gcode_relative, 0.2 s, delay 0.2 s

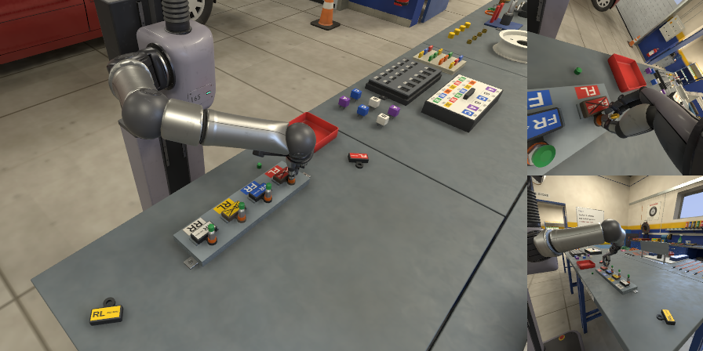R 452 21 904, 0 -1 -100, -49 87 -1, 7, tips 13 29 104, 21 49 106, 5 49 105, -9 34 53. Base. Camera 852 -548 1524, -49 55 -68, 72 69 4

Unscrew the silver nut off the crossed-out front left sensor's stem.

G91 G1 X0.0 Y0.6 Z0.3 A0.3 B-0.1 C23.7 S0.0
M100 (thumb) 0.0 1.0 -1.0
M100 (ring) 0.0 0.0 -1.6
